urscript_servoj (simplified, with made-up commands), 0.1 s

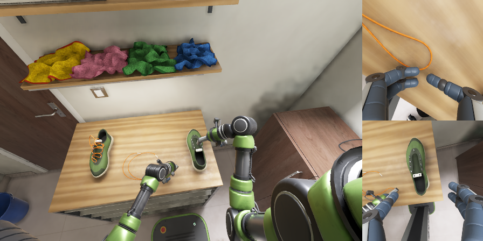R joints 13 -4 129 50 -110 103, 446 -210 1153, 22 6 -97, -9 -99 -8, 101, tips 0 -59 146, 12 60 147, -12 60 147. L joints -29 -10 92 21 -47 146, 393 15 895, 0 0 -100, 60 -80 0, 13, tips 0 16 130, 12 -14 131, -12 -14 131. Torso joints 834. Base. Camera 106 -12 1832, 59 -9 -80, -15 -99 0
right: servoj([0.2274, -0.0612, 2.2441, 0.8657, -1.9222, 1.7907])
right: rq_move(51)
right: set_thumb([0.000, -0.059, 0.146])
right: set_index([0.012, 0.060, 0.147])
right: set_middle([-0.012, 0.060, 0.147])
left: servoj([-0.5059, -0.1732, 1.6134, 0.3706, -0.8205, 2.5484])
left: rq_move(230)
left: set_thumb([0.000, 0.016, 0.130])
left: set_index([0.012, -0.014, 0.131])
left: set_middle([-0.012, -0.014, 0.131])
set_torso([0.834])
set_base([0.000, 0.000, 0.0000])

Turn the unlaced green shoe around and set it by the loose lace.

right: servoj([0.1760, 0.0138, 2.1205, 0.8350, -1.9189, 1.8365])
right: rq_move(37)
right: set_thumb([0.000, -0.063, 0.146])
right: set_index([0.012, 0.062, 0.147])
right: set_middle([-0.012, 0.062, 0.147])
left: servoj([-0.4973, -0.1968, 1.7413, 0.3510, -0.9176, 2.5724])
left: rq_move(229)
left: set_index([0.012, -0.014, 0.130])
left: set_middle([-0.012, -0.015, 0.131])
